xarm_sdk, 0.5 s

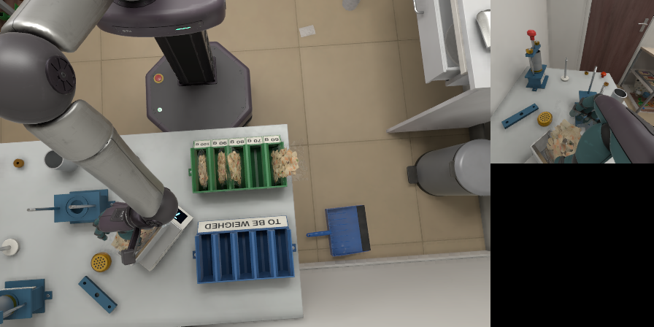R 603 -123 198, 47 -15 -87, -30 -95 0, 69, tips 15 4 125, 21 88 126, 4 89 126, -13 88 122, -28 90 109. Base. Camera 522 196 1037, -10 1 -99, 6 100 0
arm.set_servo_cartesian([602.8, -122.8, 198.1, 179.7, -29.3, -17.2])
arm.set_gripper_position(612)
arm.move_thumb(14.9, 4.4, 124.6)
arm.move_index(21.3, 88.1, 125.6)
arm.move_middle(3.8, 88.9, 125.7)
arm.move_ring(-12.8, 88.5, 121.8)
arm.move_little(-28.2, 90.1, 109.0)
base.move(0.0, 0.0, 0.0)

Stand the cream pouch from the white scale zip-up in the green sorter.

arm.set_servo_cartesian([594.0, -127.9, 204.3, 179.6, -27.7, -22.7])
arm.set_gripper_position(618)
arm.move_thumb(15.0, 4.7, 124.3)
arm.move_index(21.3, 88.9, 125.5)
arm.move_middle(3.7, 89.3, 125.8)
arm.move_ring(-12.7, 89.8, 121.4)
arm.move_little(-27.2, 92.0, 108.7)
base.move(0.0, 0.2, 0.0)
